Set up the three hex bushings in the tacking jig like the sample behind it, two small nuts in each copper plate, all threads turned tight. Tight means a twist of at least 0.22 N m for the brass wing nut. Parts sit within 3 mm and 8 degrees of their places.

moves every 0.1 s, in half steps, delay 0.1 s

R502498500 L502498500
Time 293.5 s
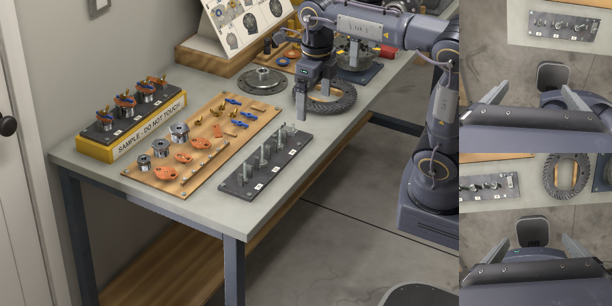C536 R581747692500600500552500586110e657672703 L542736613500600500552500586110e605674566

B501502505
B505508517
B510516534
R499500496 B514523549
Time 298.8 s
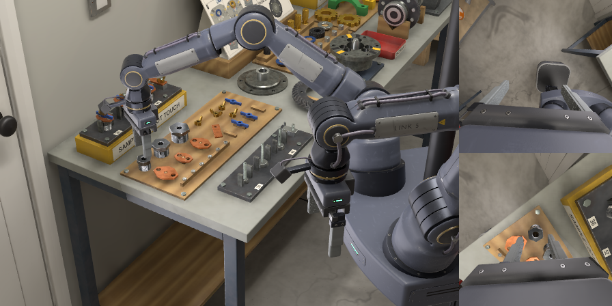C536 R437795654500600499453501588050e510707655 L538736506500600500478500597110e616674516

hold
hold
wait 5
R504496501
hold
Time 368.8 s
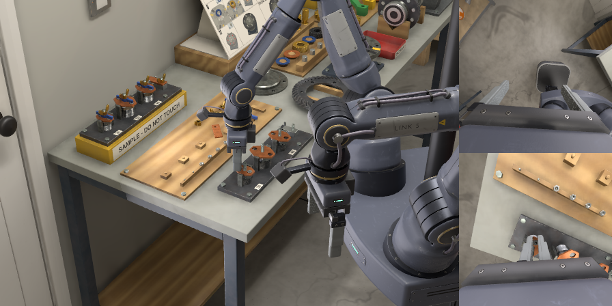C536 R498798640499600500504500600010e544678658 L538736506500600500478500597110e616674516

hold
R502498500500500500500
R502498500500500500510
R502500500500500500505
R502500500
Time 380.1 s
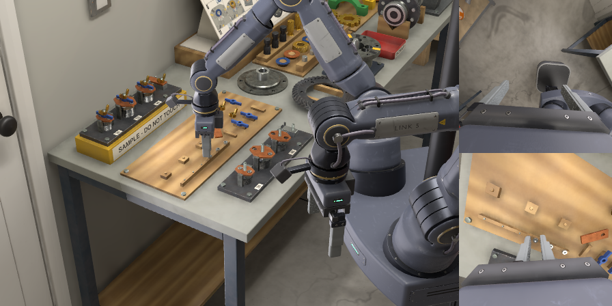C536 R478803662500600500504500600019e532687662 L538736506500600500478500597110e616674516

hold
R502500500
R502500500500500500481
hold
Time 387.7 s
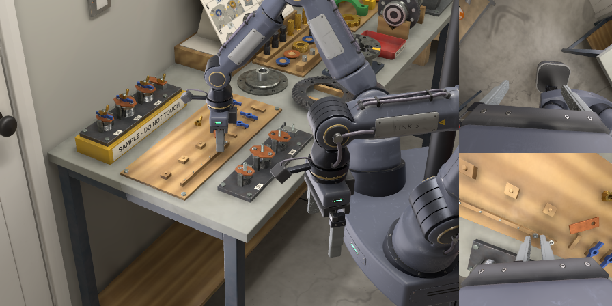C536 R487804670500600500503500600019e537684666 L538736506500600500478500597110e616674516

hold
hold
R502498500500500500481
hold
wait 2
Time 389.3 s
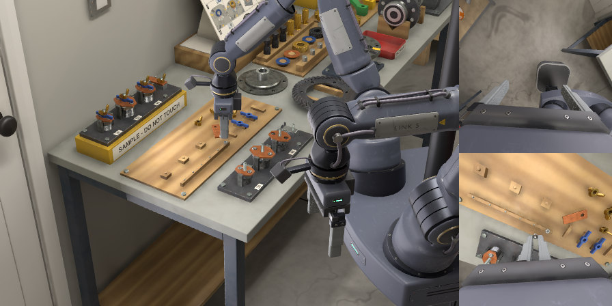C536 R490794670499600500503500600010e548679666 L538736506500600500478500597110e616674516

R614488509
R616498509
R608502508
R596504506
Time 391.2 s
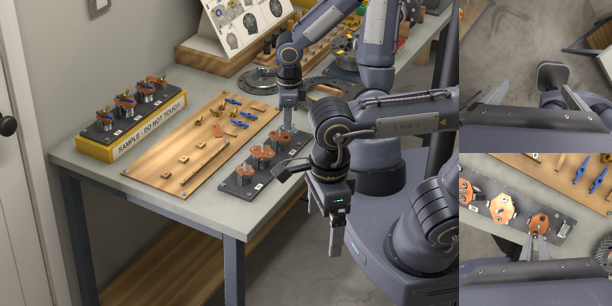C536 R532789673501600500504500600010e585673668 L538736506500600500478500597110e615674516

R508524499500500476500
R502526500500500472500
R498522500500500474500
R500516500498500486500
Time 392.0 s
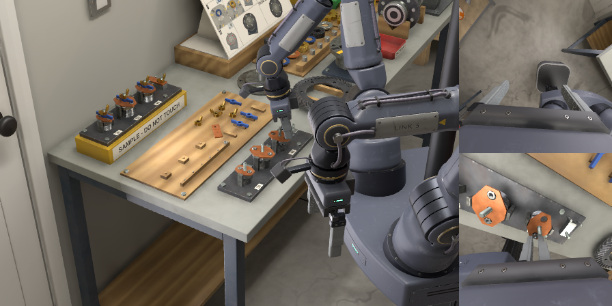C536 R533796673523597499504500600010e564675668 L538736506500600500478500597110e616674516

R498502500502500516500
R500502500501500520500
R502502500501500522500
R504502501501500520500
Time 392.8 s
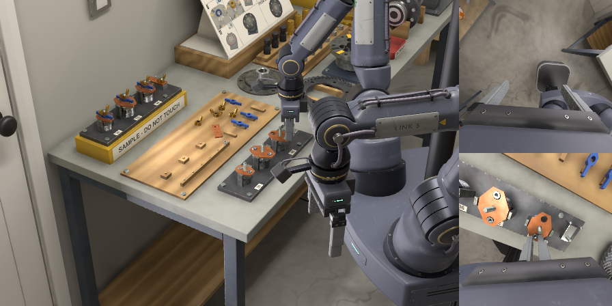C536 R533797673500600500504500600010e576673668 L538736506500600500478500597110e615674516

hold
hold
R502498500500500500510
R502498500500500500505
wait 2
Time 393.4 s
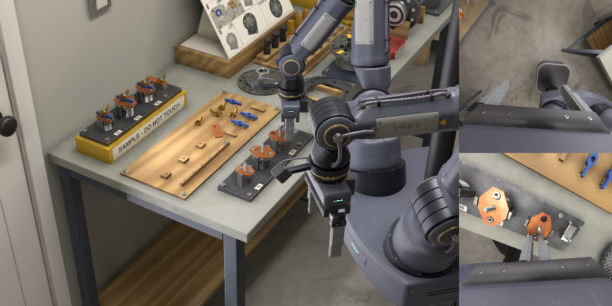C536 R533797673500600500504500600010e576673668 L538736506500600500478500597110e615674516

R502496500
R502480500
R500460500
R490448503
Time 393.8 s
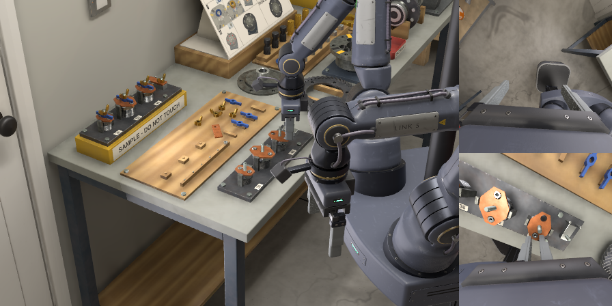C536 R533796673500600500504500600015e578673668 L538736506500600500478500597110e615674516

R473448504500500500504
R443468506
R416490510
R399504512
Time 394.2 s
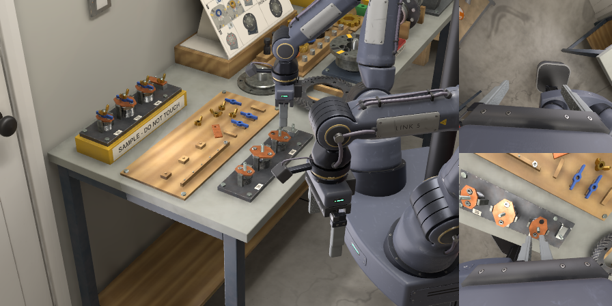C536 R527786673500600500504500600017e583673669 L538736506500600500478500597110e615674516

R395510513
R391512514
R397518513
R416532510
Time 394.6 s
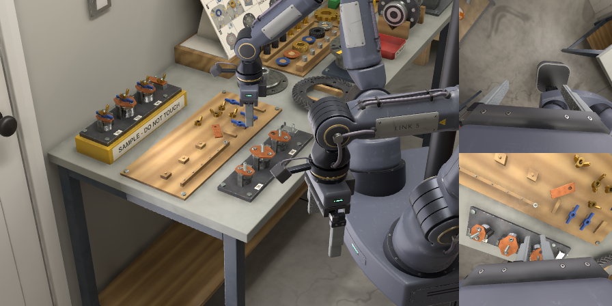C536 R504788676501600500504500600019e560675668 L538736506500600500478500597110e616674516

R436544509
R465540505
R488530502
R498516502
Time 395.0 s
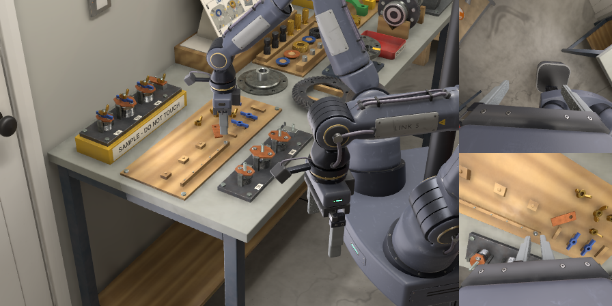C536 R489796678501600500504500600019e543682667 L538736506500600500478500597110e616674516

R502508500
hold
hold
hold
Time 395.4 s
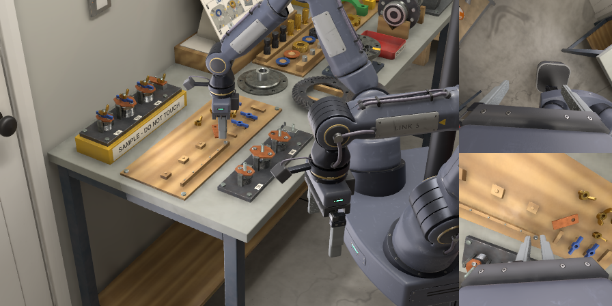C536 R489799678500600500504500600019e541683667 L538736506500600500478500597110e616674516

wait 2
R502512500
R502526500500498500500
R502526500
R502518500
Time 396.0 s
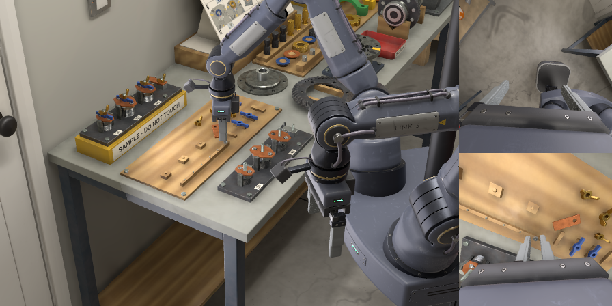C536 R489802678500600500503500600019e539684668 L538736506500600500478500597110e616674516

R502510500
R502504500
hold
hold
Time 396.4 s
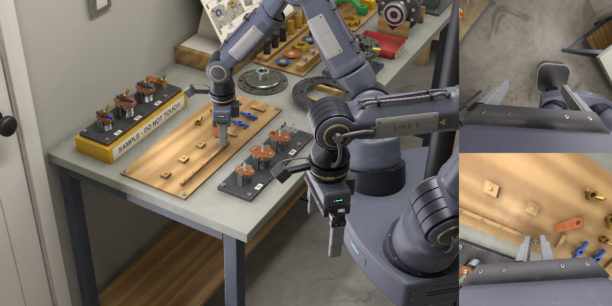C536 R489804678500600500503500600019e537685668 L538736506500600500478500597110e616674516

R502500500500500500481
hold
hold
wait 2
R500498500
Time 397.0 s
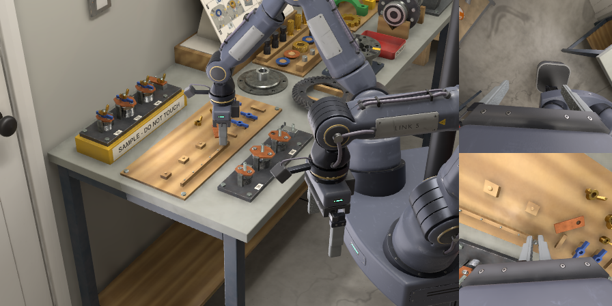C536 R489805678500600500503500600010e537685668 L538736506500600500478500597110e616674516

hold
hold
hold
R504476501
R506452499
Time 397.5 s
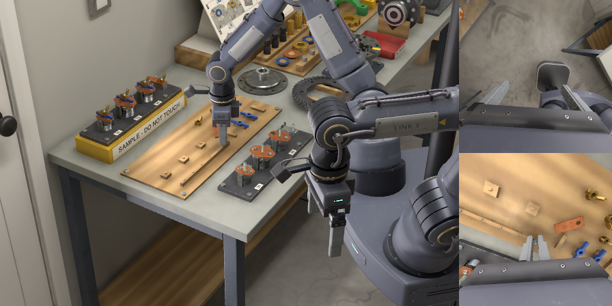C536 R489804678500600500503500600010e537685668 L538736506500600500478500597110e616674516

R522432499
R544422500
R575442501
R597470500
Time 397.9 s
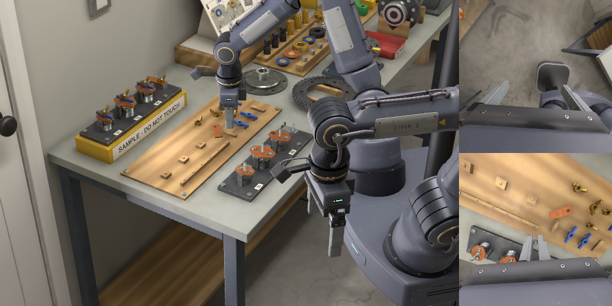C536 R493791678500600500503500600010e549679667 L538736506500600500478500597110e616674516

R605490499
R595500500
R575504501500502500500
R546504501
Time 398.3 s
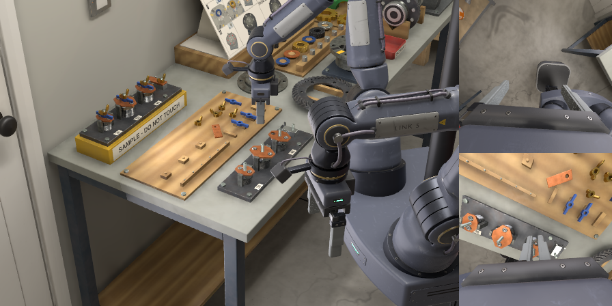C536 R516788678500600500503500600010e569674669 L538736506500600500478500597110e615674516

R522504499
R510504499
hold
hold
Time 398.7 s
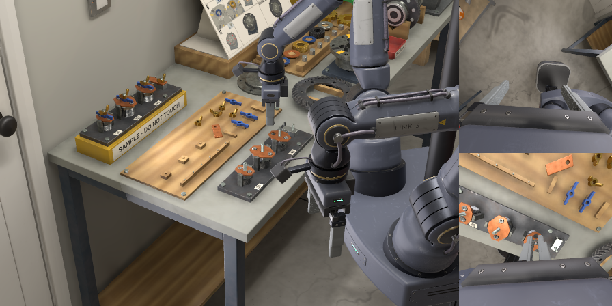C536 R521789678500600500504500600010e574673669 L538736506500600500478500597110e615674516

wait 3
R502504500499500504500
R504508501501500508500
R502516500500500516500
R500524500500500524500
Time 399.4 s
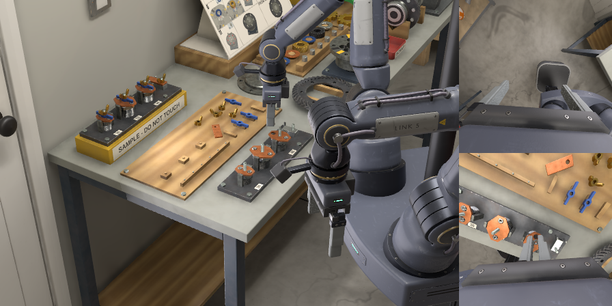C536 R521790678497600500504500600010e574673669 L538736506500600500478500597110e615674516

R500526500502500529500
R502520500502500527500
R502514500499500518500
R502508500499500506500
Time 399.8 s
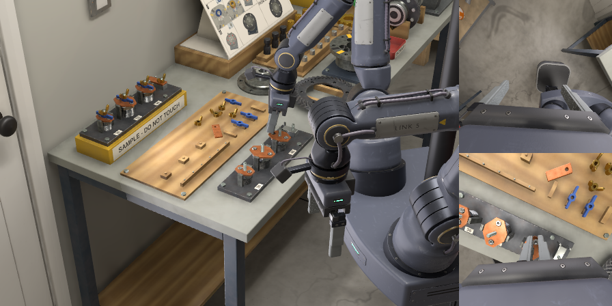C536 R521795678478598501504500600010e576673668 L538736506500600500478500597110e615674516

R504504501500500498500
R506502501501500494500
R506500499500500488500
R504500499498500484500
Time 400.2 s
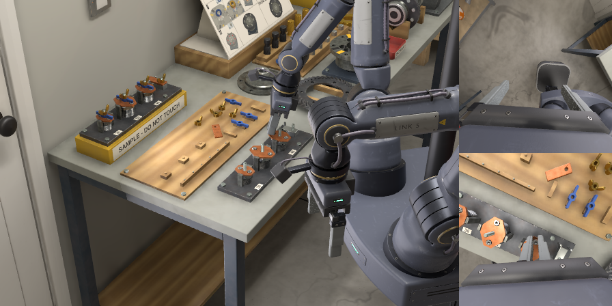C536 R521796678477597501504500600010e575673668 L538736506500600500478500597110e615674516

R502502500499500480500
R502504500499500478500
R500504500499500480500
R498502500500500484500
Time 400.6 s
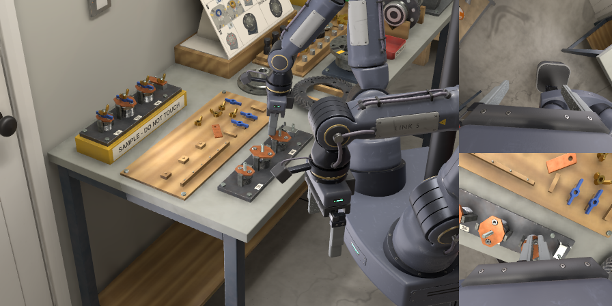C536 R522797678492600500504500600010e570674669 L538736506500600500478500597110e616674516

R498500500499500490500
hold
hold
hold
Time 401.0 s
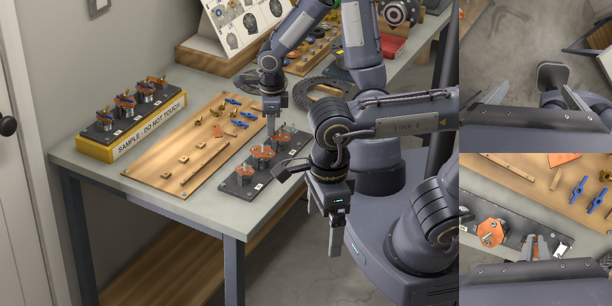C536 R521797678500600500504500600010e565675669 L538736506500600500478500597110e616674516

R502500500500500500510
R502500500500500500505
hold
hold
hold
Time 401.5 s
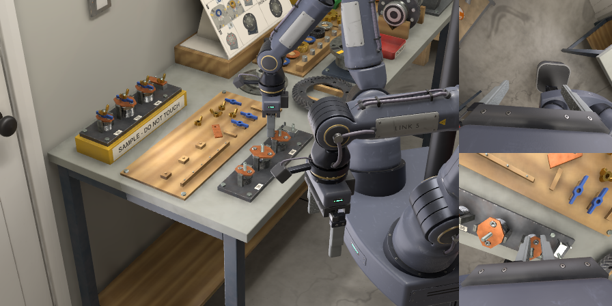C536 R521797678500600500504500600020e565675669 L538736506500600500478500597110e615674516

hold
R502488500
R502468500
R497452504500496502500
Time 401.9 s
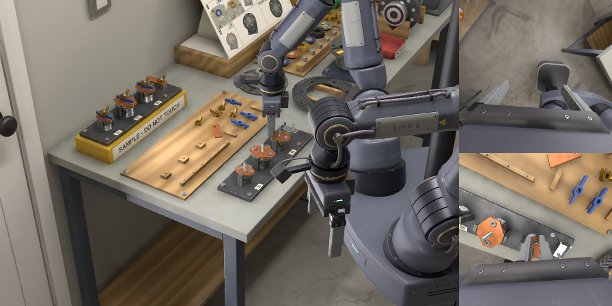C536 R521797678500600500504500600015e566674669 L538736506500600500478500597110e615674516

R493444509500488500500
R483456522500474500540
R470480536500456500540
R458500552500438500540
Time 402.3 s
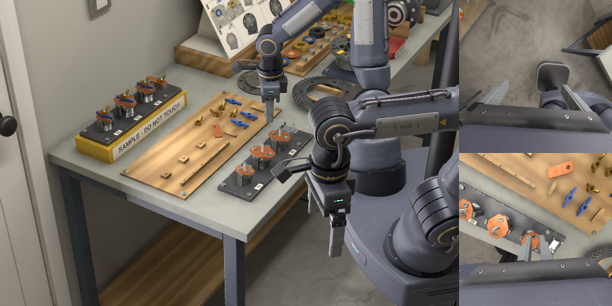C536 R519786680500600500494500600015e574673669 L538736506500600500478500597110e615674516

R448508563502424500540
R444512567502418500540
R446516567500416500535
R455528556500430502500
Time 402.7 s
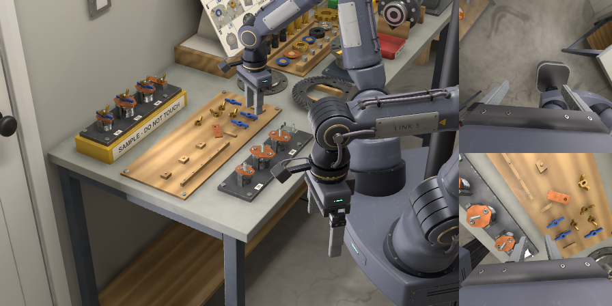C536 R508787693500600500444500583045e560676669 L538736506500600500478500597110e616674516

R468542540500450502500
R482544524502470500500
R492536511502486500500
R500522502
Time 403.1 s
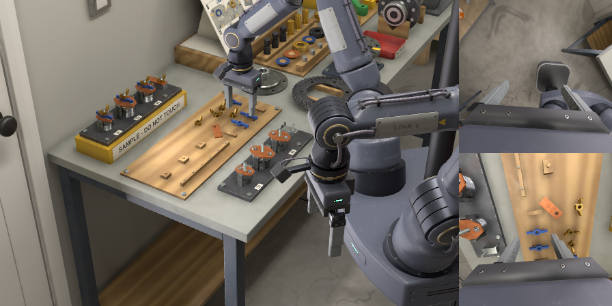C536 R500796703501600500416501555065e548682673 L538736506500600500478500597110e616674516

R502508498
R502502498
hold
hold
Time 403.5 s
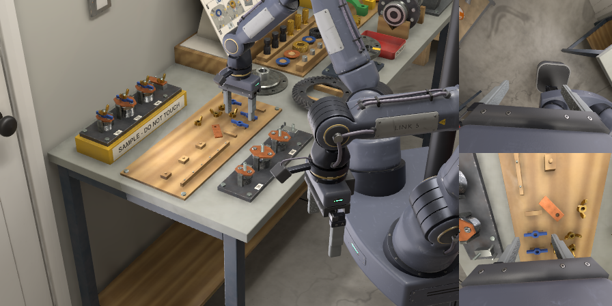C536 R500799703500600500415500553065e545683674 L538736506500600500478500597110e615674516

hold
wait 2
R502514500
R502530498
R502532498
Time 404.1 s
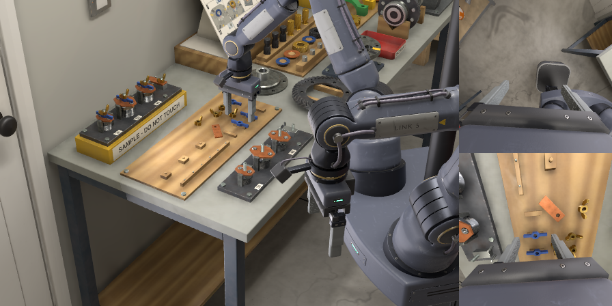C536 R500801703500600500415500553065e545684675 L538736506500600500478500597110e615674516

R502524500
R502514500
R502504500
R502500500
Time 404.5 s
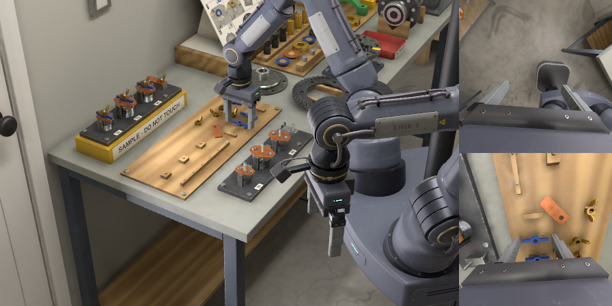C536 R500806703500600500415500553065e541686676 L538736506500600500478500597110e615674516

R502500500500500502460
R502498498500500500460
R502498498500500500460
hold
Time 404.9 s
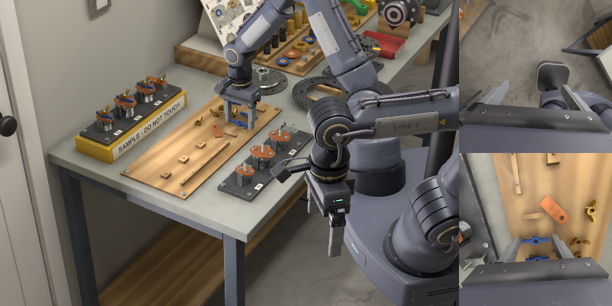C536 R500806703500600500415500553065e541686676 L538736506500600500478500597110e615674516

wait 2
R502498500500500500490
R502498500500500500490
R502498500500500500490
hold
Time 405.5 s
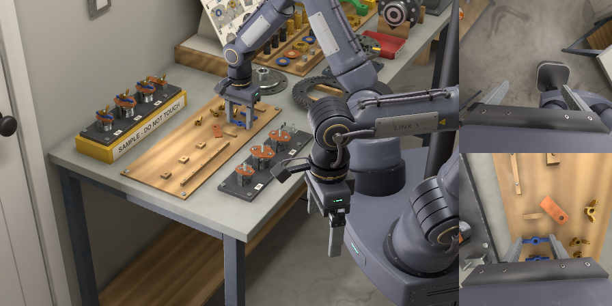C536 R500806703500600500415500553055e541687676 L538736506500600500478500597110e615674516

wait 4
R502478498
R503454496
R505430482
R504418462
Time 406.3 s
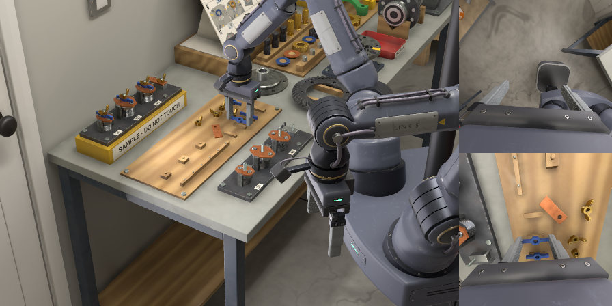C536 R500802703500600500415500553055e544684675 L538736506500600500478500597110e616674516

R506432432
R505458408
R507482394
R508496390
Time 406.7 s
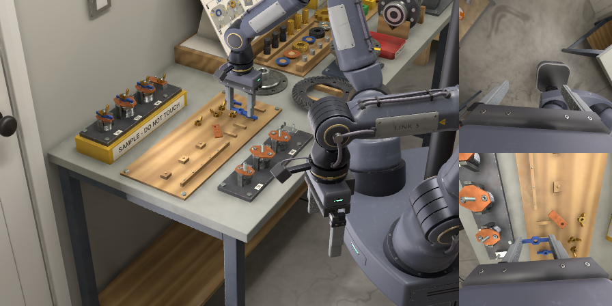C536 R501788689500600500415500553055e556677670 L538736506500600500478500597110e615674516

R508500388
R507500386
R507502386
R508502388
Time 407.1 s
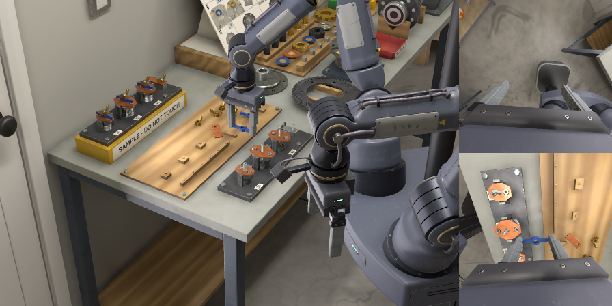C536 R502788665500600500415500553055e559675667 L538736506500600500478500597110e615674516

R507502398
R507502414
R505504436
R504506462
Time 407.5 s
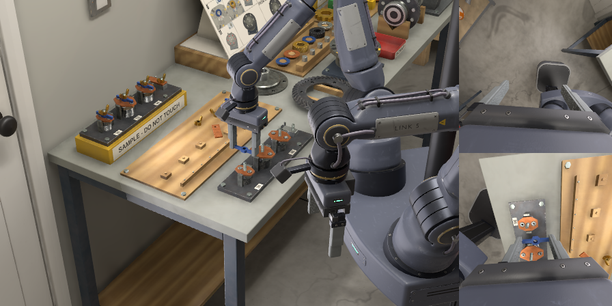C536 R503789645500600500415500553055e555675662 L538736506500600500478500597110e615674516

R502506484
R503504496
R502502500
hold
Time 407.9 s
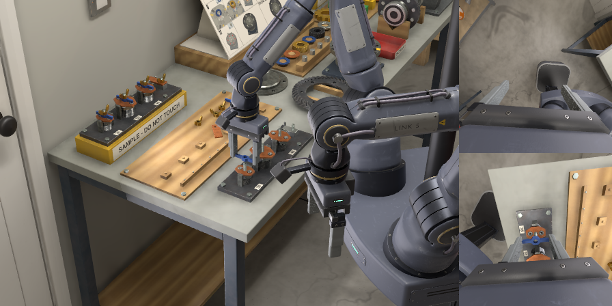C536 R503790637500600500415500553055e553675661 L538736506500600500478500597110e615674516

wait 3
R502500500
R502504500
R502508500
R502508500
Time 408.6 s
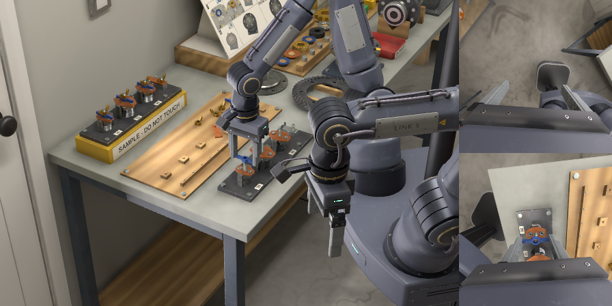C536 R503791637500600500415500553055e552675661 L538736506500600500478500597110e615674516

R502508500
R502508500
R502510500
R502510500
